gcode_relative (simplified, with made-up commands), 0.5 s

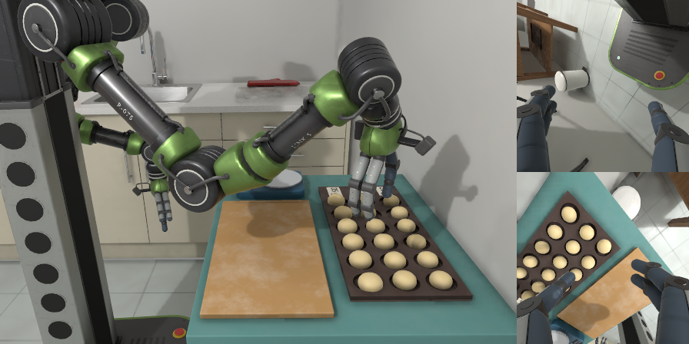R 619 -417 1034, -1 0 -100, -68 -73 1, 79, tips 0 -48 146, 12 48 146, -12 48 146. L 148 129 713, 16 -63 -76, -19 74 -65, 126, tips 0 75 145, 12 -74 147, -12 -74 147. Base. Camera 383 -1051 1351, 5 93 -38, 100 -6 -2

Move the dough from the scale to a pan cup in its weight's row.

M2
